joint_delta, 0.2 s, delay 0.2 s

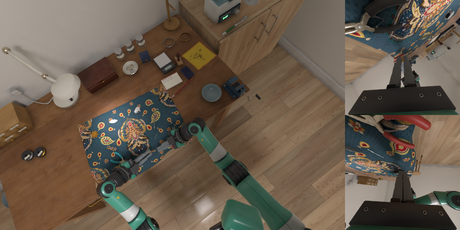R joints -10 64 45 -132 90 112, 536 77 804, 10 77 -63, -100 8 -5, 0. L joints 15 55 63 -122 101 78, 544 136 808, 29 -79 -55, 86 -4 51, 6. Torso joints 95. Base. Camera 359 4 1697, 32 -7 -95, -47 -88 -10

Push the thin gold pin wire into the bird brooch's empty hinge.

R498502498499499501500 L500500500500500500497 B500500500
